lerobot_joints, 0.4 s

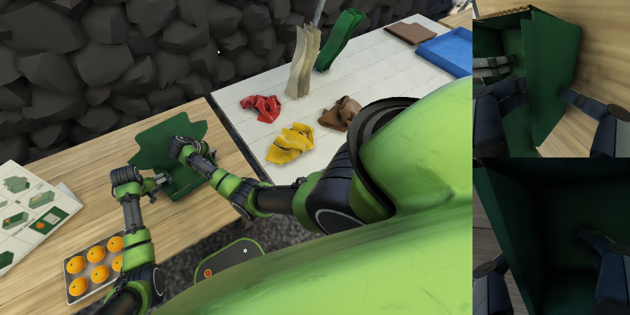R joints -22 20 69 -43 -98 -80, 562 -118 823, 1 -7 -100, -16 98 -7, 80, tips 0 -49 145, 12 48 147, -12 48 147. L joints -7 8 89 -2 -94 -75, 532 86 839, 13 -61 -78, -7 78 -62, 28, tips 0 20 126, 12 -27 132, -12 -25 128. Torso joints 680. Base. Head -29 60. Camera 87 -32 1669, 44 -24 -87, -48 -88 0
{"right_j1.pos": -22.0, "right_j2.pos": 20.0, "right_j3.pos": 69.1, "right_j4.pos": -43.4, "right_j5.pos": -98.3, "right_j6.pos": -80.0, "right_grip.pos": 64, "right_thumb_x.pos": 0.0, "right_thumb_y.pos": -49.2, "right_thumb_z.pos": 145.3, "right_index_x.pos": 11.5, "right_index_y.pos": 48.3, "right_index_z.pos": 146.5, "right_middle_x.pos": -11.5, "right_middle_y.pos": 48.5, "right_middle_z.pos": 146.6, "left_j1.pos": -7.0, "left_j2.pos": 7.8, "left_j3.pos": 88.6, "left_j4.pos": -2.1, "left_j5.pos": -93.8, "left_j6.pos": -75.4, "left_grip.pos": 22, "left_thumb_x.pos": 0.0, "left_thumb_y.pos": 19.6, "left_thumb_z.pos": 125.8, "left_index_x.pos": 11.5, "left_index_y.pos": -26.6, "left_index_z.pos": 131.5, "left_middle_x.pos": -11.5, "left_middle_y.pos": -24.6, "left_middle_z.pos": 128.4, "t1.pos": 680.3, "forward.pos": 0.0, "left.pos": 0.0, "turn_left.pos": 0.0, "pan.pos": -28.6, "tilt.pos": 60.3}

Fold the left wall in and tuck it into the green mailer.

{"right_j1.pos": -22.8, "right_j2.pos": 20.8, "right_j3.pos": 65.4, "right_j4.pos": -44.8, "right_j5.pos": -97.8, "right_j6.pos": -77.3, "right_grip.pos": 70, "right_thumb_x.pos": 0.0, "right_thumb_y.pos": -49.6, "right_thumb_z.pos": 145.3, "right_index_x.pos": 11.5, "right_index_y.pos": 56.9, "right_index_z.pos": 147.1, "right_middle_x.pos": -11.5, "right_middle_y.pos": 54.2, "right_middle_z.pos": 146.6, "left_j1.pos": -6.6, "left_j2.pos": 8.0, "left_j3.pos": 87.0, "left_j4.pos": -1.9, "left_j5.pos": -92.5, "left_j6.pos": -75.9, "left_grip.pos": 0, "left_thumb_x.pos": 0.0, "left_thumb_y.pos": 2.5, "left_thumb_z.pos": 118.0, "left_index_x.pos": 11.5, "left_index_y.pos": -11.2, "left_index_z.pos": 123.5, "left_middle_x.pos": -11.5, "left_middle_y.pos": -6.4, "left_middle_z.pos": 122.9, "t1.pos": 679.3, "forward.pos": 0.0, "left.pos": 0.0, "turn_left.pos": 0.0, "pan.pos": -28.6, "tilt.pos": 60.3}
